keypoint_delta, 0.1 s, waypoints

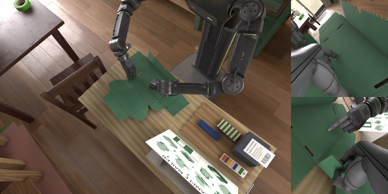R -199 1025 571, -18 97 -18, 71 0 -71, 0, tips 15 30 91, 16 42 91, 5 37 60, -9 34 53, -18 33 48. L -44 1061 493, 0 100 -1, 65 -1 -76, 62, tips 11 10 103, 15 -91 103, 5 -37 62, -8 -33 56, -18 -33 50. Base. Camera 1071, -10 92 38, 99 11 0

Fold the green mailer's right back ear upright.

R530505529485494485494494481t503522484i504483485m500500498r500500497l501500498 L501512497492500515509498493t502496501i498497498m500500500r500500500l500500501 B500500500
